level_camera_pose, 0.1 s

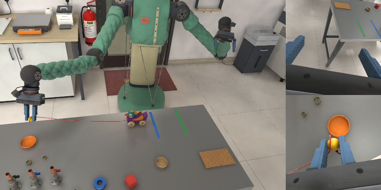R -473 772 698, -5 87 -48, -100 0 10, 23. L 583 625 1260, -11 47 -88, -99 -5 10, 110. Camera 899, 5 64 76, 100 -7 0
R382693425495587452400500510023 L646656565489547412401495510110

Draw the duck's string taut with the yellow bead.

R381693424495588452401500511000
